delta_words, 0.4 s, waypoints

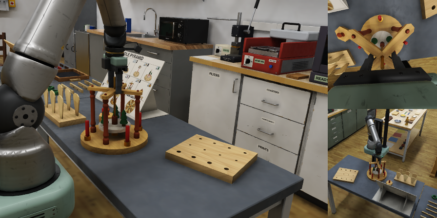R -165 288 1094, 0 100 0, 54 0 -84, 52. Base. Camera 494, 2 31 95, 100 -5 0

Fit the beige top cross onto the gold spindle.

R down 2 ccw 1 open 16 B500499500
